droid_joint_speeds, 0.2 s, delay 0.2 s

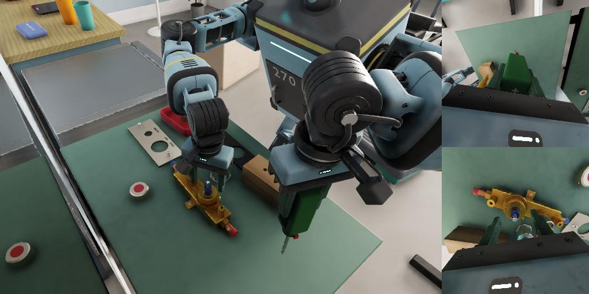R joints 117 -2 -96 72 -86 86 42, 501 77 948, 1 0 -100, 53 -85 1, 63. L joints 143 53 -100 93 109 -103 109, 499 327 1137, -1 0 -100, 93 -37 -1, 42. Torso joints 432. Base. Camera 767 456 1517, -45 -56 -69, -79 61 2

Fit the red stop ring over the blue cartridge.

[0.06, 0.50, 0.05, 0.79, 0.00, 0.06, -0.55, 0.47, 0.00, 0.00, 0.00, 0.01, 0.00, 0.00, 0.01, 0.73, 0.000, 0.000, 0.000, 0.00]
